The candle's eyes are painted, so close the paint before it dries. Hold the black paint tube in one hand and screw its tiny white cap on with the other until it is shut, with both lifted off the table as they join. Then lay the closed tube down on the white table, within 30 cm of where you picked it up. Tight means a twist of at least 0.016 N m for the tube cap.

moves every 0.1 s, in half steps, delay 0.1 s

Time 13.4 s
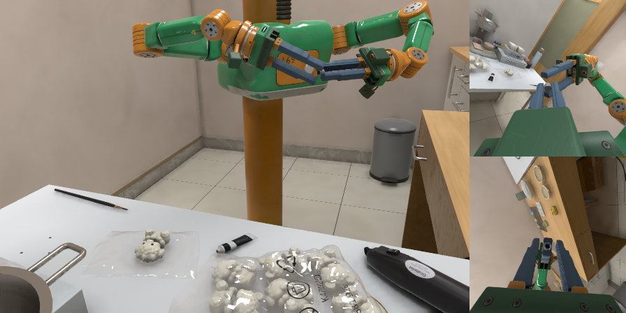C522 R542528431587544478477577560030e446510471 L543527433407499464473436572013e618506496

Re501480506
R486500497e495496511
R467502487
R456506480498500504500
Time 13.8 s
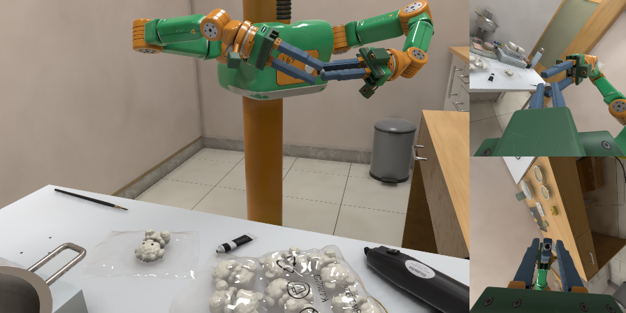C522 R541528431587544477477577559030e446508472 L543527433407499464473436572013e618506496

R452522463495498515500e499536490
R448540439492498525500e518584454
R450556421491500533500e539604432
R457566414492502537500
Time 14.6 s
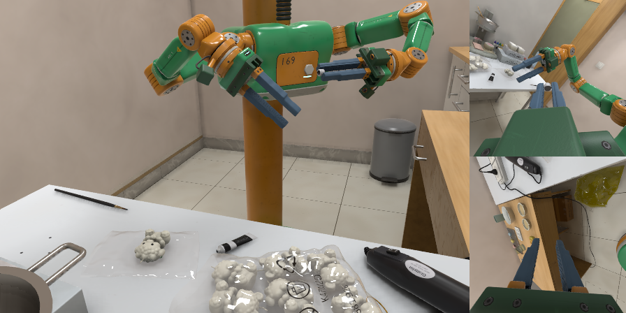C522 R522548402566570475447568550030e460530455 L543527433407500464473436572013e618506496

R466540441488510539500
R470528457486514538500
R470520465485518536500
R473518469487518535500
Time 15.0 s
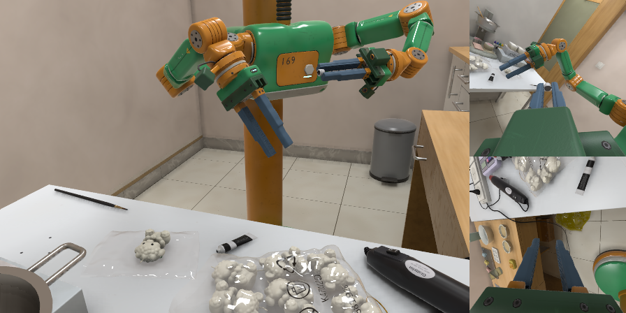C522 R516555391546582467434557549030e465529451 L543528432407499464473436572013e618506496

R473516469487516535500
R475514470487516535500
R475514470487516535500
R473514471487516535500
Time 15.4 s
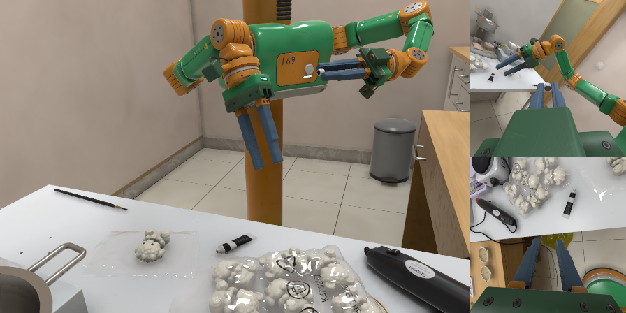C522 R510559384520587455427544553030e470528448 L543527433407499464473436572013e618506496

R473512471487516533500
R473510473487514533500
R475510472487514533500
R475510472487514535500
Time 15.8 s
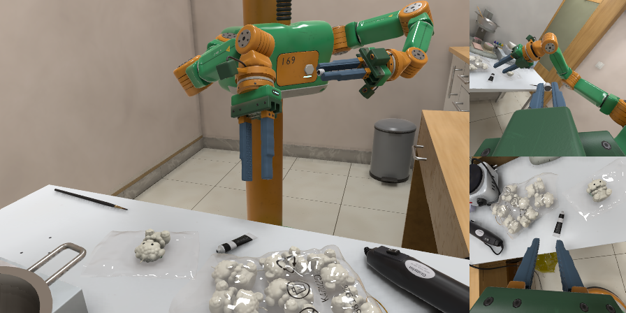C522 R504562378493585447424530558030e476528445 L543527433407499464473436572013e618506496

R475510472487516535500
R475512474489516533500
R475516474489514529500
R475522474490510525500
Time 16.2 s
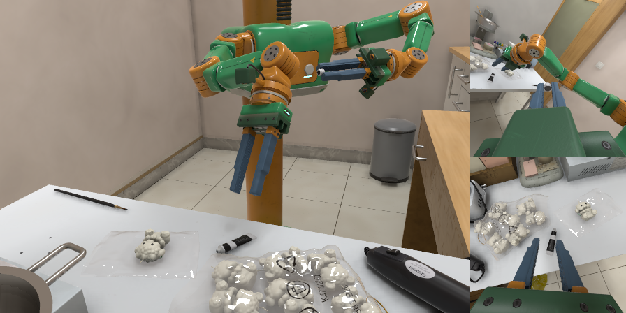C522 R499565371466575443425516565030e485529443 L543527433407499464473436572013e618506496

R478530478494506517500
R480534482497504508500
R489526489
R496512498
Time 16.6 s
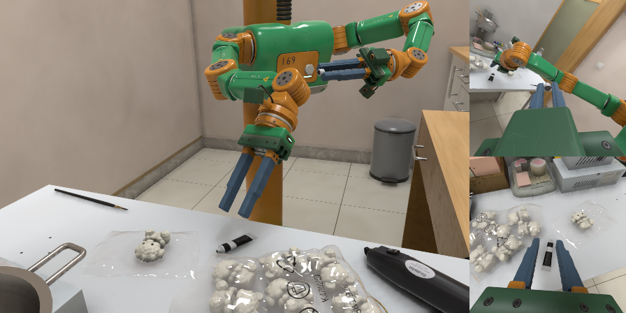C522 R494570366453567442428509568030e493531443 L543527433407499464473436572013e618506496

hold
hold
R498510504500500500500
R496522502500502500500
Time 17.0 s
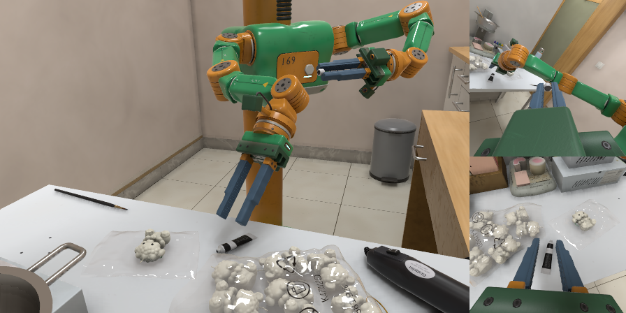C522 R493572365453567442428509568030e493531443 L543527433407499464473436572013e618506496

R494528503
R494530503500502500500
R496528504500502500500
R498526504
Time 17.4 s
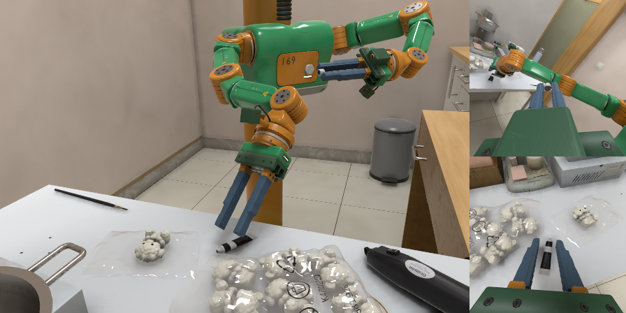C522 R492578365452567443429508569030e495533443 L543527433407499464473436572013e618506496

R500520504
R500514504
R500508504
hold
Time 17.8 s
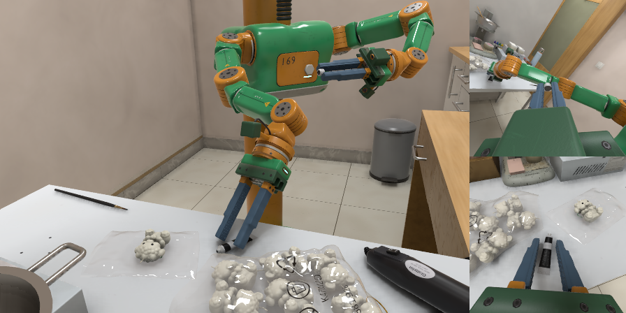C522 R492582365452567443429508570030e497535444 L543527433407499464473436572013e618506496

hold
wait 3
R498496504
hold
hold
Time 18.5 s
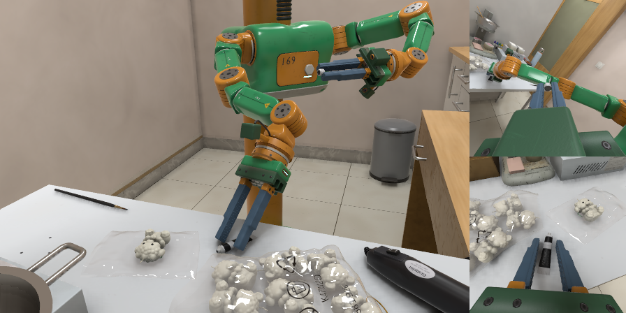C522 R492583365452567443429508570030e497535444 L543527433407499464473436572013e618506496

hold
R500500502502500502496
R498502502505500506500
R498500504503500506496
R498498504500500502500
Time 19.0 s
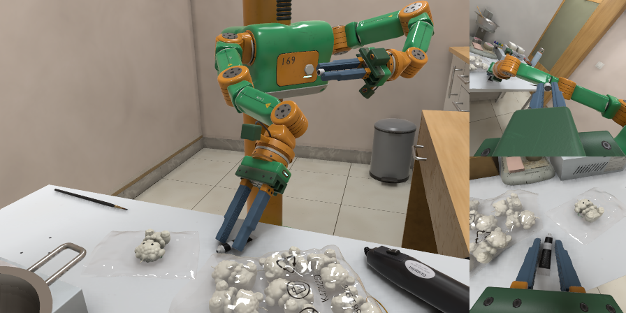C522 R492583365451567444429506570026e500534444 L543527433407499464473436572013e618506496

R498498504500500500496
hold
R500498504500500500496
hold
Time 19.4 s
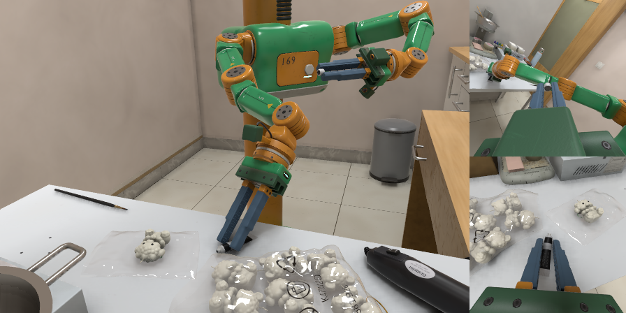C522 R492583365450567445429505570018e501534444 L543527433407499464473436572013e618506496

R501498506500500500496
hold
hold
R498498504500500500506
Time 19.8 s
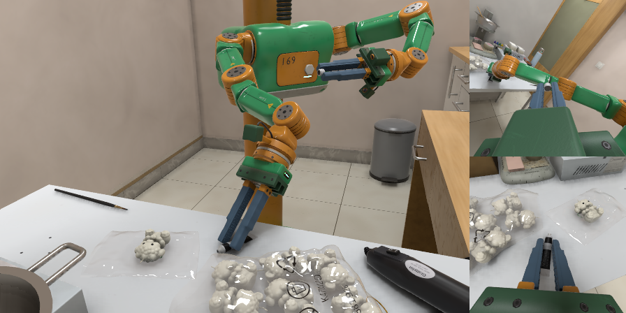C522 R492583365450567445429505570016e501534444 L543527433407499464473436572013e618506496

hold
hold
R501480506
R501462506
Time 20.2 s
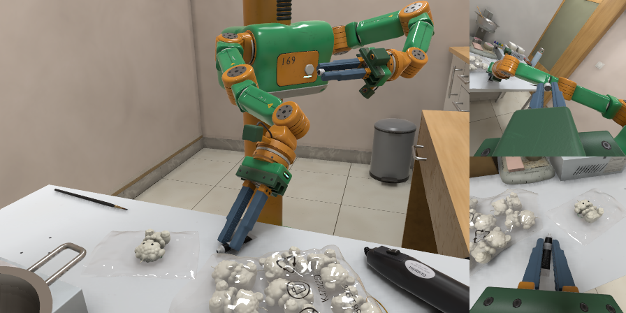C522 R492582365450567445429505570015e500534444 L543528432407499464473436572013e618506496

R498452504
R496452504
R499468506
R499486506
